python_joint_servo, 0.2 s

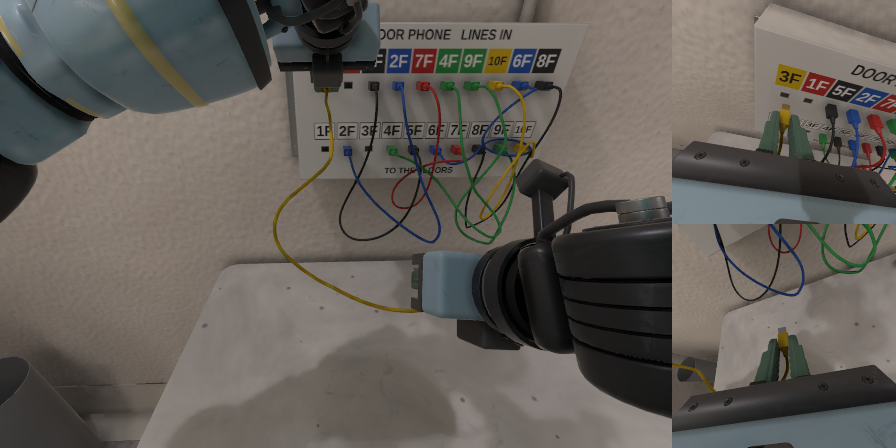R joints 151 40 -95 137 61 -79 -79, 488 -96 984, 75 19 -63, 11 -98 -16, 14. L joints 147 9 -76 72 -129 88 63, 694 33 1174, 87 6 -50, 8 -100 1, 14. Torso joints 282. Base. Head 2 31. Camera 241 3 1206, 86 3 -51, 3 -100 0
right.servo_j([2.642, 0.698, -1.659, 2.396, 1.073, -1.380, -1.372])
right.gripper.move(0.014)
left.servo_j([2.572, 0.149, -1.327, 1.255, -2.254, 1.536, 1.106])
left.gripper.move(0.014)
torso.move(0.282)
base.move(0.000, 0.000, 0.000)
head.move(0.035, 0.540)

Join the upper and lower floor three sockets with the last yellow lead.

right.servo_j([2.641, 0.698, -1.660, 2.395, 1.073, -1.381, -1.371])
right.gripper.move(0.000)
left.servo_j([2.572, 0.150, -1.326, 1.256, -2.253, 1.536, 1.106])
left.gripper.move(0.000)
